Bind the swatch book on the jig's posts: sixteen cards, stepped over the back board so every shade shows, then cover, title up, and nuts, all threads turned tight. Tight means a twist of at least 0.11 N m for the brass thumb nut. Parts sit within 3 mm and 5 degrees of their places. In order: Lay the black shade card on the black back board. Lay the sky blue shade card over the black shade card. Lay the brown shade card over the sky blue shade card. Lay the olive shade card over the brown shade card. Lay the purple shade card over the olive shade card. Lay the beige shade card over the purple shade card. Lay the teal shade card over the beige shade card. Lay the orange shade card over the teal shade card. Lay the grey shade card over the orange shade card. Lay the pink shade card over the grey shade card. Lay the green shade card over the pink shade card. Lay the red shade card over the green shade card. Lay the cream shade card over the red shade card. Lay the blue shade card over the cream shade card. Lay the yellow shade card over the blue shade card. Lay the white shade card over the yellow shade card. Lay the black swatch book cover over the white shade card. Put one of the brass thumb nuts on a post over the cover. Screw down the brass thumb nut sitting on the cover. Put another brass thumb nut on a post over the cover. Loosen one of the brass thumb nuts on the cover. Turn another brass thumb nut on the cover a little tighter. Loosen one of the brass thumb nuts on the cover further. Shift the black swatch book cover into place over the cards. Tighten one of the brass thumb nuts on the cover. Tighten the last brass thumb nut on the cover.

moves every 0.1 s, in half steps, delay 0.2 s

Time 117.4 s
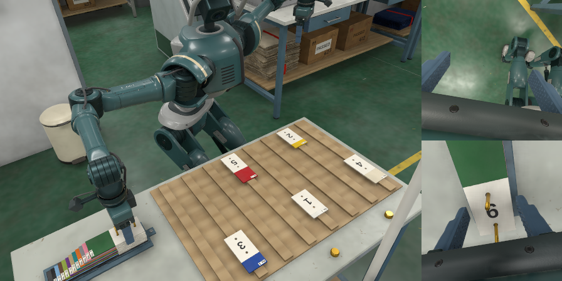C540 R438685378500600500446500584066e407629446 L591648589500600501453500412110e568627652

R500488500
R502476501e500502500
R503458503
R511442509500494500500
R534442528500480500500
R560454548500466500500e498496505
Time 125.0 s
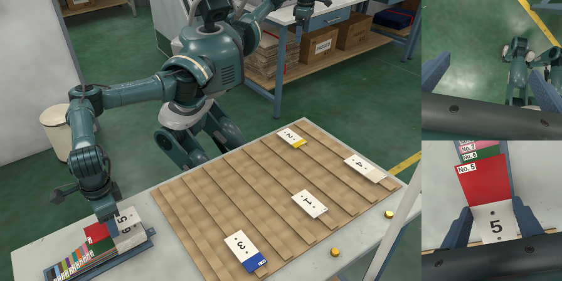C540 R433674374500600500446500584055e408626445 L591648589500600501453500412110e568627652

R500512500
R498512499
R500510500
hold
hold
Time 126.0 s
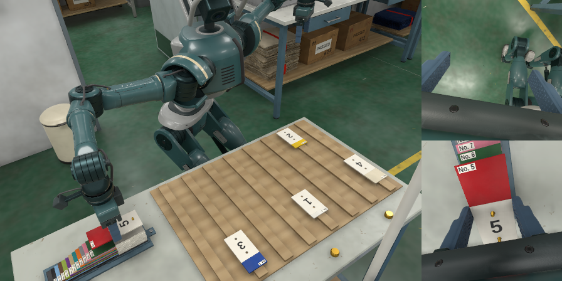C540 R433679374500600500446500584055e408627445 L591648589500600501453500412110e568627652

R500518500
R500508500500498500511
hold
R500502500500500500500
hold
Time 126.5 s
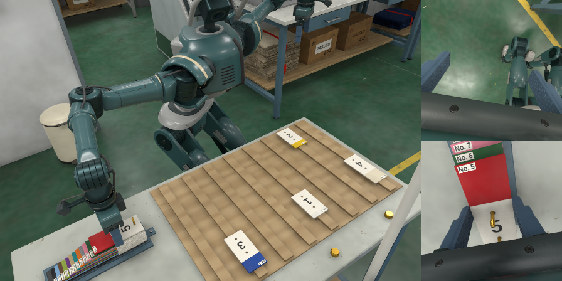C540 R433683374500600500446500584065e408628445 L591648589500600501453500412110e568627652

R500498500
R500488500
R500474500
R505456502500498500500
R516444507500494500500e501496498
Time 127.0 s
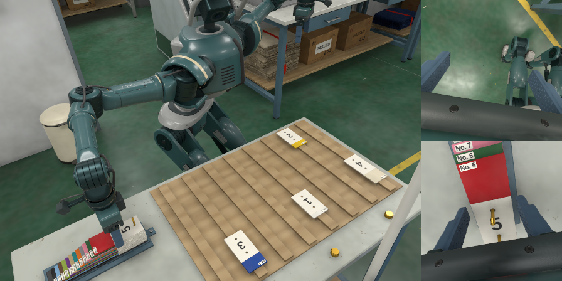C540 R433681374500600500446500584066e408627445 L591648589500600501453500412110e568627652

R547448516500488500500
R580460526500480500500
R606478538500474500500
R617492542500472500500
R623502543501472498500
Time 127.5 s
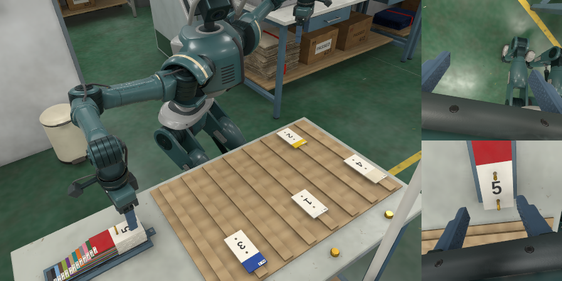C540 R448669380500600500435500576066e409625444 L591648589500600501453500412110e568627652

R623504543503472499500e533514455
R622504545503470499500e539518450
R622504545501470498500e548520445
R624504546501470498500e560522439
R625504544501470498500e573532434
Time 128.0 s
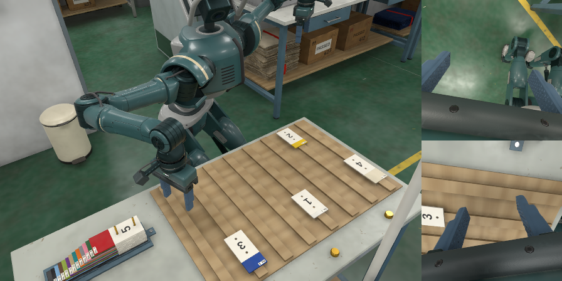C540 R480670392500600500417500555066e418629432 L591648589500600501453500412110e568627652

R623504543501472498500e583536434
R622504545501472498500
R622504545500470500500
R622504545500470500500
R622504545501472498500
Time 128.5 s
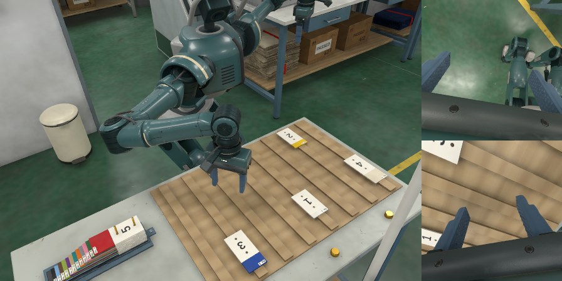C540 R513670404500600500405500531066e442638415 L591648589500600501453501412110e568627652

R622504545501472498500
R620504544500470500500e623508484
R622504545500470500500e619482493
R620502544501470498500e610470502
R620504544501470498500e610468513 Le501498498
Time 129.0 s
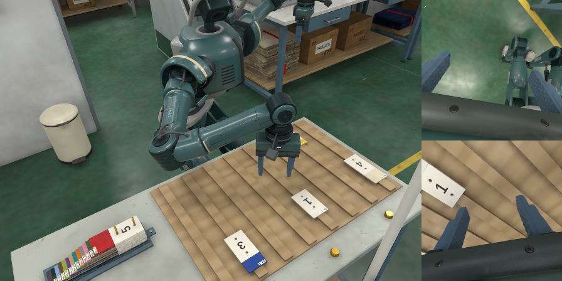C540 R545671416499600500400499504066e475642409 L591648589500600501453501412110e568627652

R620506544501470498500e610476522
R621506542501472498500e615490533
R623506543501472498500
R622512545498470499500
R619518543498470499500
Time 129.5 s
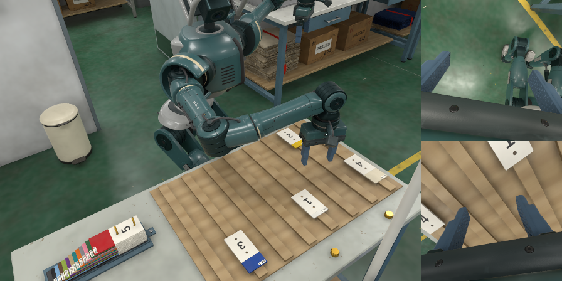C540 R574672427499600501402499480066e499637413 L591648589500600501453501412110e568627652

R614522539499472497500
R601528533501474498500
R586536529501476498500
R565542522499482497500
R546544514499486497500
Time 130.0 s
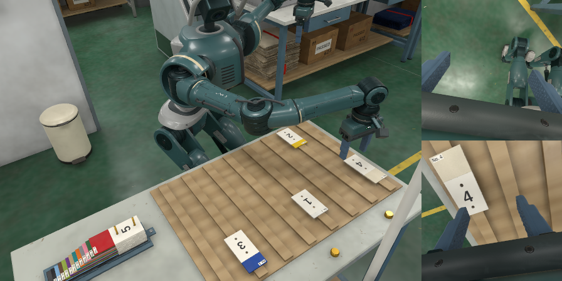C540 R605678439499600501411499454066e531636436 L591648589500600501453501412110e568627652

R526538505498490499500
R511530500
R503518499501498498500
hold
hold
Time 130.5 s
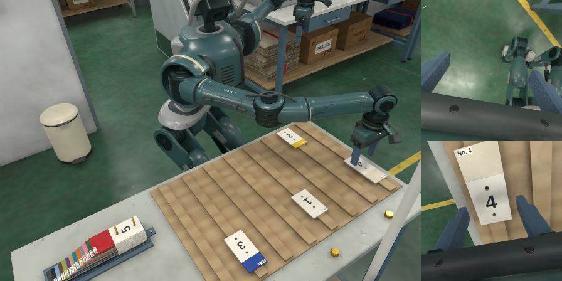C540 R612686441500600500415500447066e537639443 L591648589500600501453500412110e568627652

hold
R502512501
R501526503500498500500
R501532503
R500528500
R500518500
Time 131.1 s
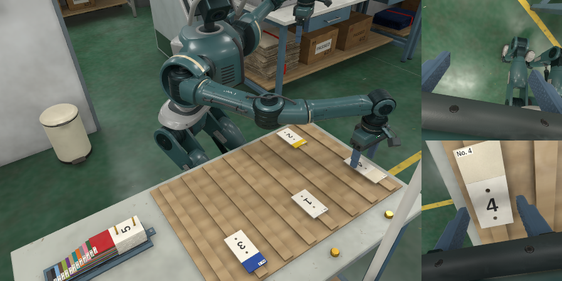C540 R612690441500600500416500447066e537641443 L591648589500600501453500412110e568627652

R500508500500500500460
R500502500500500500460
R500502500500500500460
R500502500500500500460
R500500500500500500490
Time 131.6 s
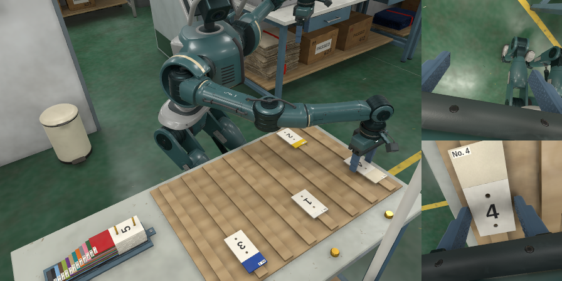C540 R612693441500600500416500446057e537642443 L591648589500600501453500412110e568627652

R500500500500500500490
R500500500500500500490
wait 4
R500488500500502500500
R500474500500504500500
R495452498500506500500
R485436494500512500500
R461426485500518500500
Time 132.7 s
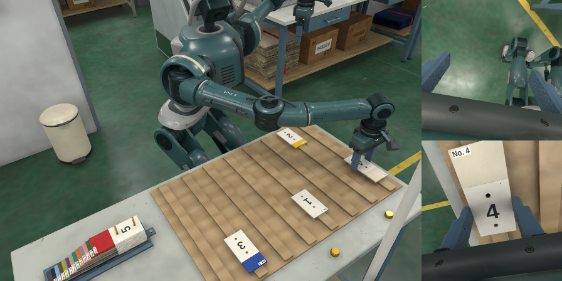C540 R612689441500600500415500448055e537640443 L591648589500600501453500412110e568627652

R435424478500524500500
R408438466500528500500
R389456460502532501500
R378476455502532501500e389494419
R371490455501532503500e383492429
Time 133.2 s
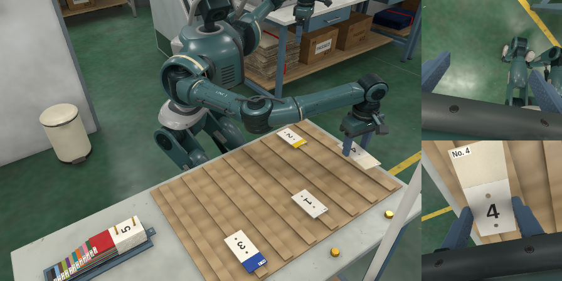C540 R596672435501600499406501466055e520634425 L591648589500600501453500412110e568627652

R371496455501532503500e375500441
R375500456502530501500e376508454
R371502455502530501500e377510466
R373500456501532503500e374506478
R371500455501532503500
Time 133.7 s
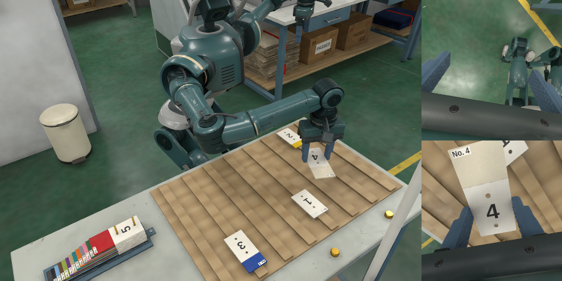C540 R566670424501600499400501491055e494634412 L591649589500600501453500412110e568627652

R371500455501532503500
R372500453502532501500
R372500453502530501500
R371500455499530502500
R373500455499530502500
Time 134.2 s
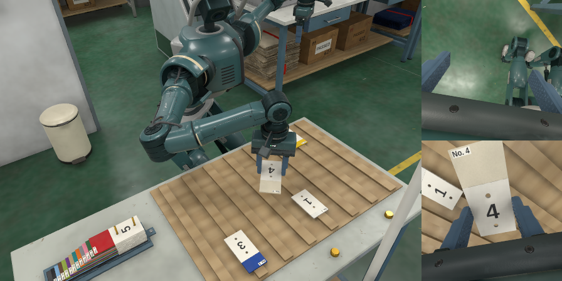C540 R529670411501600500403501523055e453637411 L591648589500600501453500412110e568627652

R372498453499532502500
R374498454499532502500
R371500455499532502500
R371500455500530500500
R375498456500530500500e431486564
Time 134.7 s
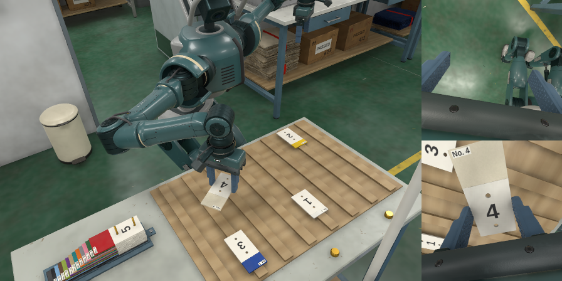C540 R496670399500600500413500550055e426638425 L591648589500600501453500412110e568627652

R374498454499532502500e439460565
R376498454499530502500e452450560
R376498454499530502500e461462555
R388500462499526502500e475482537
R402504466499524502500e481496529
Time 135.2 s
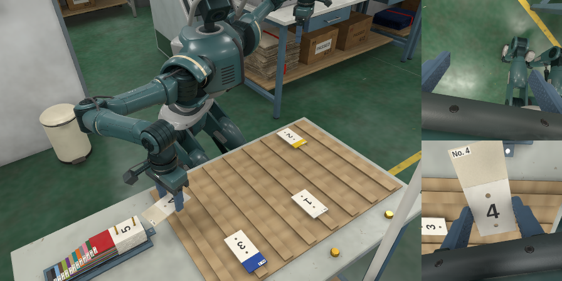C540 R463670387501600501431500572055e410630441 L591648589500600501453500412110e568627652

R419508471499520502500
R435512478499514502500
R454516484499510502500
R474516491
R489510495
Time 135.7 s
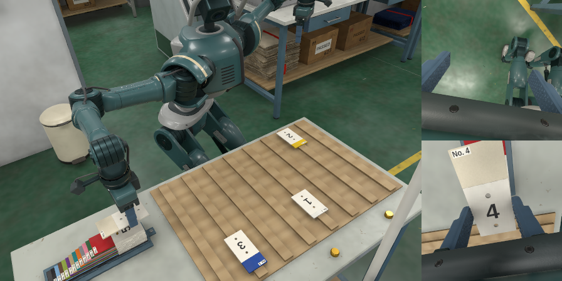C540 R442671379500600500444500583055e408629445 L591648589500600501453500412110e568627652

hold
hold
hold
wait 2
R502504501500502500500
R502508501
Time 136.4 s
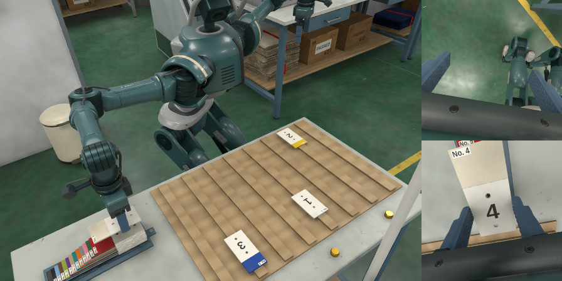C540 R438674378500600500446500584055e407629446 L591648589500600501453500412110e568627652

R500510500
R500510500
R500512500
R500512500
hold
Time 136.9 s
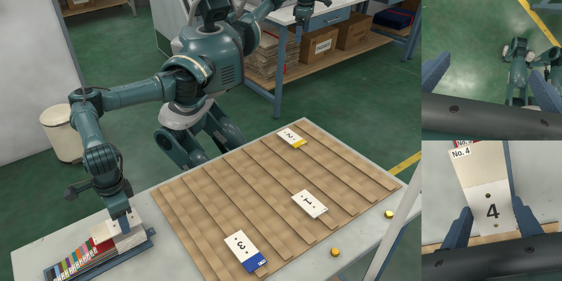C540 R438676378500600500447500585055e407629446 L591648589500600501453500412110e568627652

R500502500
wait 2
R500508500
R500516500
R498524499
R498524499
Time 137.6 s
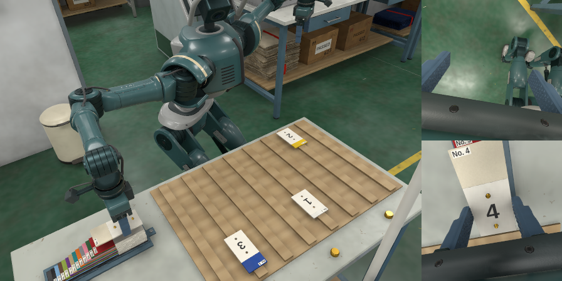C540 R438678378500600500447500585055e407629446 L591648589500600501453500412110e568627652

R500516500
R500508500500500500511
hold
hold
hold
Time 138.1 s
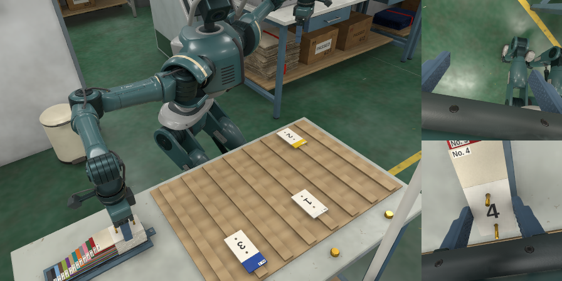C540 R438683378500600500447500585065e407630446 L591648589500600501453500412110e568627652

R500498500
R500488500
R502476501
R509460500500496500500e502502496
R520448498500488500500
R546452494500472500500
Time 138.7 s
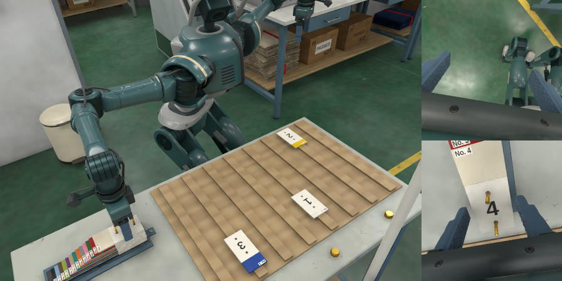C540 R438680378500600500447500585066e407629446 L591648589500600501453500412110e568627652

R573466493500458500500
R594484491500448500500
R601496489502444501500e544512445
R605504489502442501500e549518443
R607506490500442500500
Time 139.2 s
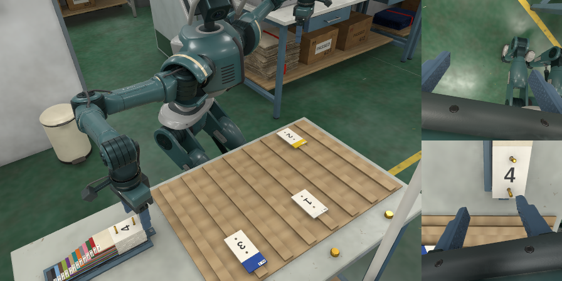C540 R455670376500600500422500562066e415630436 L591648589500600501453500412110e568627652

R605506489500442500500
R605508489503444499500
R605512489503444499500
R605514489500442500500
R601520489498442499500
